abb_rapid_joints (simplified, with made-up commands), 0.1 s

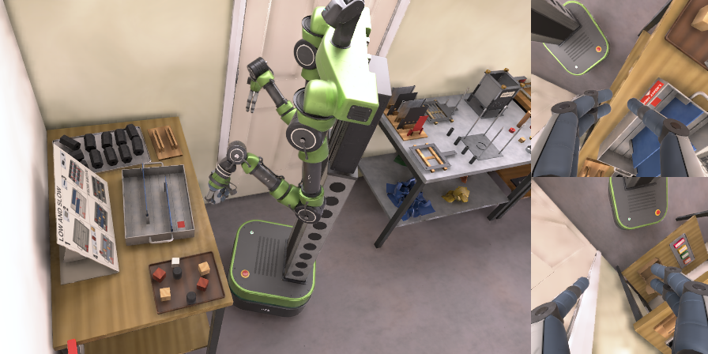R joints 33 -16 138 -28 -106 -127, 279 -382 156, 2 17 -99, 12 98 17, 86, tips 0 -52 146, 12 51 147, -12 51 147. L joints -14 -21 140 -36 -97 -128, 339 222 156, 0 0 -100, 64 77 0, 21, tips 0 20 146, 12 -18 146, -12 -19 147. Torso joints 708. Base. Camera 243 1212 1484, -4 -65 -76, -98 -11 16
T_ROB_R: MoveAbsJ [32.7,-16.4,138.1,-28.1,-105.8,-127.2], v10, fine, tool0;
T_ROB_R: g_MoveTo 85.8;
T_ROB_R: Set_thumb [0.0,-51.9,145.5];
T_ROB_R: Set_index [11.5,51.0,146.8];
T_ROB_R: Set_middle [-11.5,51.0,146.8];
T_ROB_L: MoveAbsJ [-13.9,-20.9,139.9,-35.6,-97.0,-127.6], v10, fine, tool0;
T_ROB_L: g_MoveTo 21.0;
T_ROB_L: Set_thumb [0.0,19.6,145.7];
T_ROB_L: Set_index [11.5,-18.1,146.4];
T_ROB_L: Set_middle [-11.5,-18.8,146.8];
Set_torso [708.2];
Set_base [0.0,0.0,0.0];

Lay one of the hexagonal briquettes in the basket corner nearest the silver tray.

T_ROB_R: g_MoveTo 86.0;
T_ROB_R: Set_thumb [0.0,-51.6,145.4];
T_ROB_R: Set_index [11.5,51.1,146.8];
T_ROB_R: Set_middle [-11.5,51.1,146.8];
T_ROB_L: g_MoveTo 20.5;
T_ROB_L: Set_index [11.5,-18.6,146.4];
T_ROB_L: Set_middle [-11.5,-18.9,146.8];
Set_base [4.3,-6.4,5.1];
